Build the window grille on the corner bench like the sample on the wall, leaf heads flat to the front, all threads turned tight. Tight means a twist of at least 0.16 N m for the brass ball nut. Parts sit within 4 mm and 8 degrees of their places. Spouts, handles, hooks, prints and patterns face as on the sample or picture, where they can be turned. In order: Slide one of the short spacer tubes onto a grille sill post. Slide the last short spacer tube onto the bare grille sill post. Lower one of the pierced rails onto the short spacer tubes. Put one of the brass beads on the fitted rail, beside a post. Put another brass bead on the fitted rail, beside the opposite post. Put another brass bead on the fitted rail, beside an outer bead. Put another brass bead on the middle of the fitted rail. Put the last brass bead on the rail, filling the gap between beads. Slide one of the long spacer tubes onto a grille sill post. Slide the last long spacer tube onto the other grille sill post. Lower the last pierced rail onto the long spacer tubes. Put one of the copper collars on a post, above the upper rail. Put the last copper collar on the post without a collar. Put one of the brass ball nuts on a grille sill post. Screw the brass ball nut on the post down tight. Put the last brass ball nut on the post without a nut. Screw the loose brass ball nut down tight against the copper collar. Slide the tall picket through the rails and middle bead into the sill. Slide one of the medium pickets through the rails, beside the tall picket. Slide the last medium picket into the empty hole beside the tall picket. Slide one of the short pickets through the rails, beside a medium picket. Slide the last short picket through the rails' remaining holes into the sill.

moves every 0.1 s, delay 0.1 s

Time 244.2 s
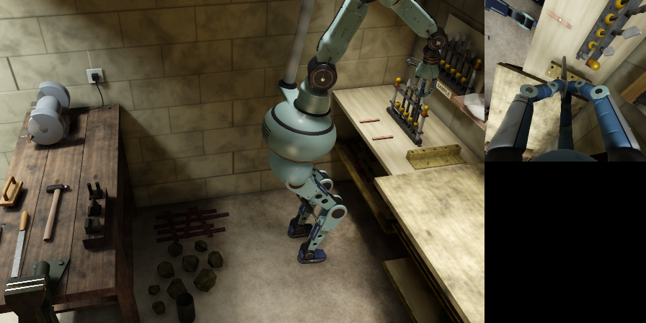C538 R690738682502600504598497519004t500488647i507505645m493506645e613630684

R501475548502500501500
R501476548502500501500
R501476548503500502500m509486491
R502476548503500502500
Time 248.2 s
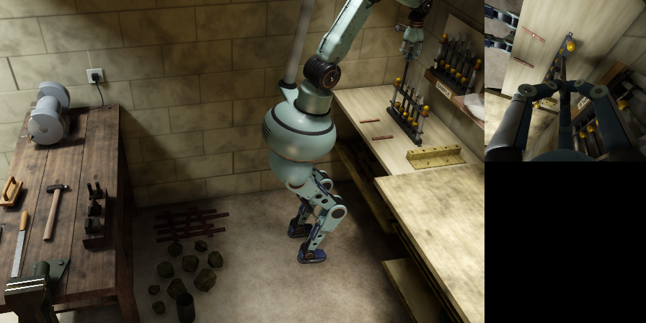C538 R695734746504600502598495521005t500487646i508504645m493504645e624638702

R502530501
R501525501
R501521501
R500519500
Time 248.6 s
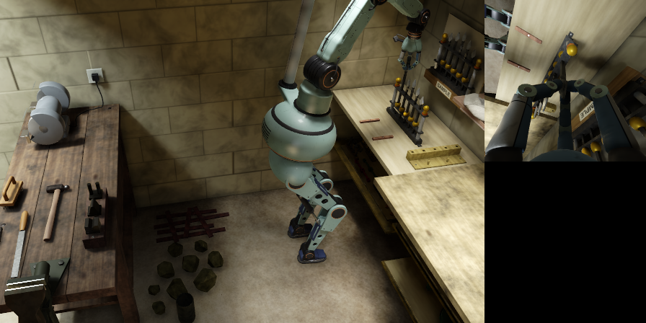C538 R695746747504600502598495521005t500487646i508504645m492504645e629641704

R500520500
R500522500
R500527500
R500529500
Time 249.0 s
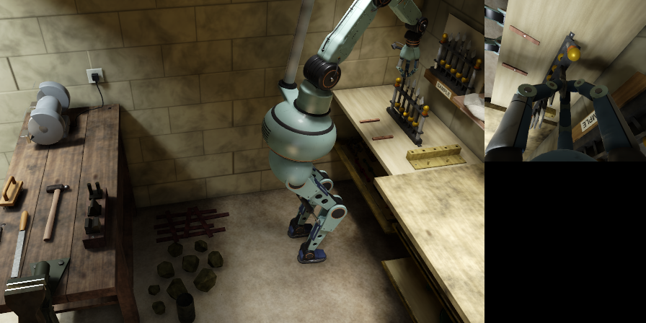C538 R695757747504600502598495521005t500487646i508504645m492504645e633644706

R500523499
R500514500
R500506500500500499500
hold
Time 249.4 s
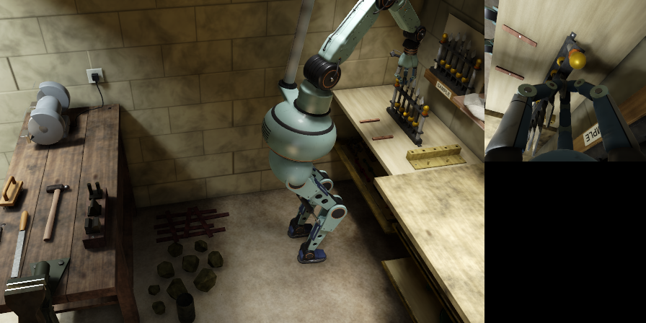C538 R695764747505600502598495521005t500487646i508504645m492504645e636647708

hold
R500500500t500516491i495490495m504490496
Rt500506497i498496498m501497498
Rt500499500i501500500m499500500
Rt500497500i503501500m497501500
Rt500495500i505502500m495502500
Rt500494500i509505501m491505501
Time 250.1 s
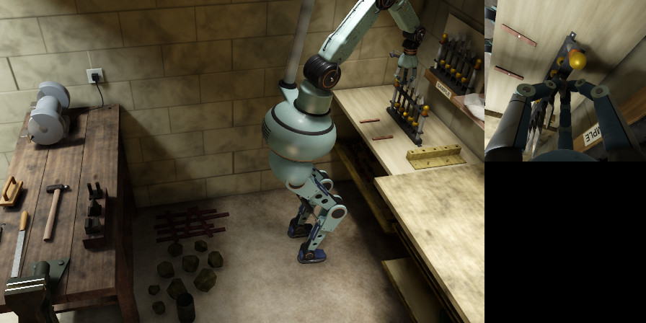C538 R695764747505600502598495521009t500484646i509506645m491506645e635647708

Rt500495500
Rt500498500
R500499500m497501501
R500494500
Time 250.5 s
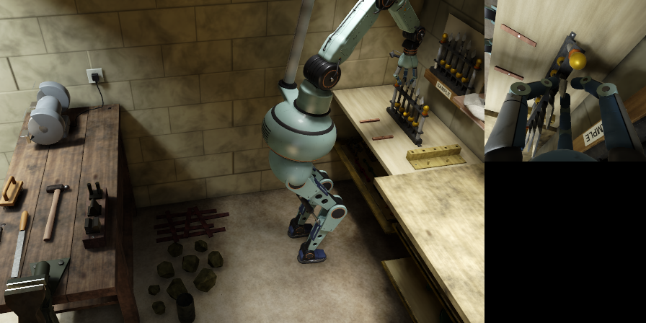C538 R695764747505600502598495521025t500479646i517510646m483510646e635647708

R500486500i501500501
R499473500
R498462501500499501500
R493455500499499502500m500501500
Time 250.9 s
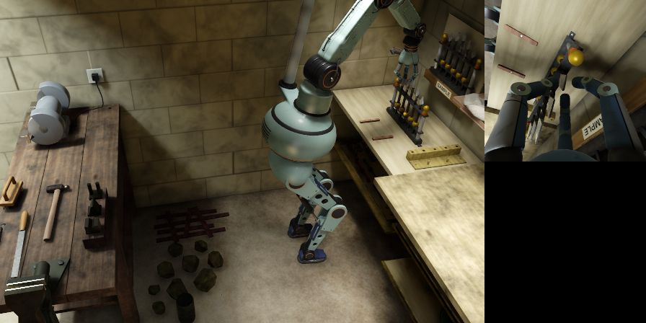C538 R695755747505600502598495521026t500479646i518510647m482510646e631643706

R485454499499500502500
R476463496499500502500
R471474493500500503500
R471491492500501503500
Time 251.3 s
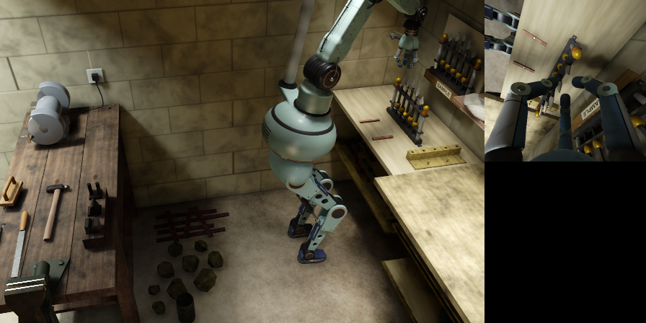C538 R687738745502600501597497522026t500479646i518510647m482511646e620635700

R476505494
R485510496
R493509498499500501500
R498506499
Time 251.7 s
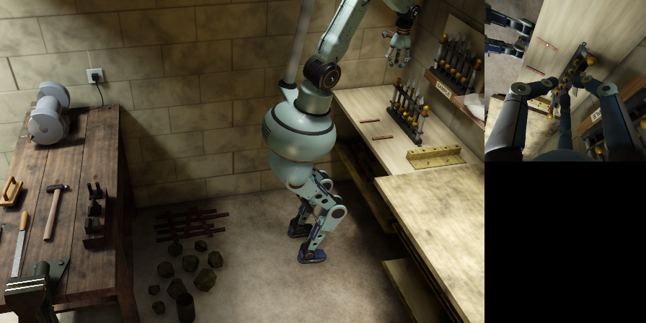C538 R679739743501600501598499521026t500479646i518510647m482511646e617634698

R500503500500500501500
R500500500
hold
hold
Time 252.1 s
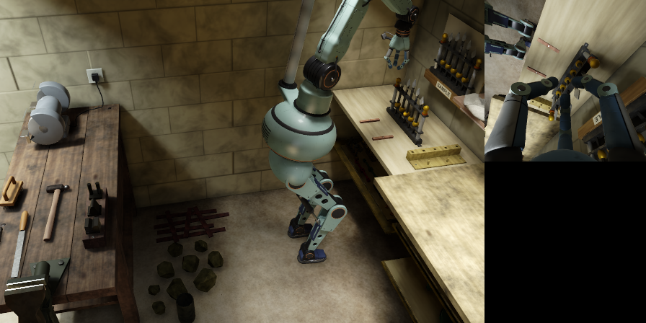C538 R678740743499600501598500521026t500479646i518510647m482511646e618634698

hold
hold
hold
hold
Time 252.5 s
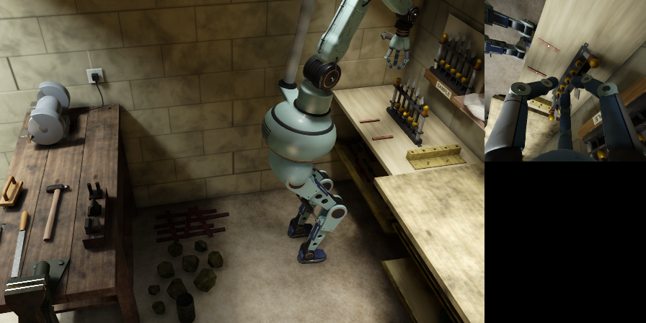C538 R678740743499600501598500521026t500479646i518510647m482511646e618634698

hold
hold
hold
hold
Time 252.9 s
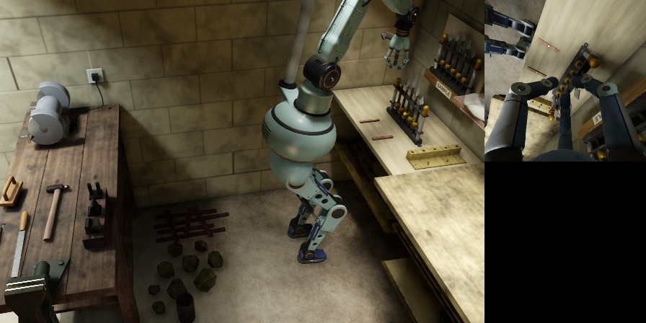C538 R678740743499600501598500521026t500479646i518510647m482511646e618634698

done
